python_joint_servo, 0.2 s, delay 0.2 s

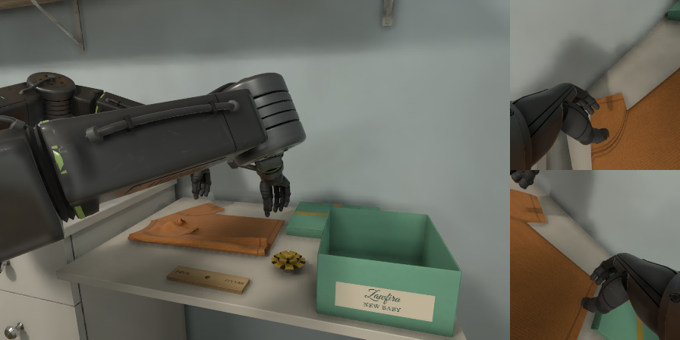R joints 101 19 -116 65 94 -45 29, 675 -78 47, -7 -3 -100, 93 35 -7, 33, tips 13 17 105, 18 62 105, 4 62 105, -11 62 102, -24 64 92. L joints 110 23 -124 79 83 -61 79, 639 142 58, -12 -5 -99, -93 -34 13, 36, tips 12 -15 104, 18 -63 105, 3 -63 105, -10 -63 102, -23 -66 92. Torso joints 574. Base. Camera 58 -526 326, 76 61 -22, 62 -78 -2
right.servo_j([1.768, 0.332, -2.027, 1.140, 1.637, -0.779, 0.499])
right.gripper.move(0.033)
right.move_thumb(0.013, 0.017, 0.105)
right.move_index(0.018, 0.062, 0.105)
right.move_middle(0.004, 0.062, 0.105)
right.move_ring(-0.011, 0.062, 0.102)
right.move_little(-0.024, 0.064, 0.092)
left.servo_j([1.916, 0.404, -2.160, 1.375, 1.449, -1.060, 1.386])
left.gripper.move(0.036)
left.move_thumb(0.012, -0.015, 0.104)
left.move_index(0.018, -0.063, 0.105)
left.move_middle(0.003, -0.063, 0.105)
left.move_ring(-0.010, -0.063, 0.102)
left.move_little(-0.023, -0.066, 0.092)
torso.move(0.574)
base.move(0.000, 0.000, 0.000)

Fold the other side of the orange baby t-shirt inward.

right.servo_j([1.745, 0.329, -2.039, 1.137, 1.568, -0.689, 0.550])
right.move_thumb(0.012, 0.016, 0.105)
right.move_ring(-0.011, 0.063, 0.102)
right.move_little(-0.024, 0.065, 0.092)
left.servo_j([1.848, 0.382, -2.168, 1.306, 1.274, -0.997, 1.454])
left.gripper.move(0.034)
left.move_index(0.018, -0.062, 0.105)
left.move_ring(-0.010, -0.064, 0.102)
left.move_little(-0.023, -0.065, 0.092)
